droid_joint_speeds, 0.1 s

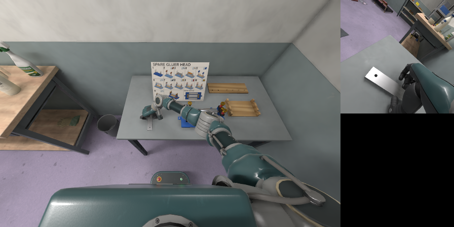R joints 48 3 -75 48 85 -50 -66, 507 149 11, 0 0 -100, -9 100 0, 27, tips 16 18 106, 17 76 107, 6 43 74, -10 40 66, -22 39 60. Torso joints 850. Base. Head 0 60. Camera 121 -2 754, 50 0 -86, 0 -100 0

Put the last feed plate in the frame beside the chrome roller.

[-0.04, -0.11, 0.05, -0.23, 0.04, 0.03, -0.18, 0.72, 0.000, 0.000, 0.000, 0.000, 0.000, 0.000, 0.000, 0.000, 0.000, 0.000, 0.000, 0.000, 0.000, 0.000, 0.000, 0.000, 0.000, 0.000, 0.00, 0.00, 0.00]
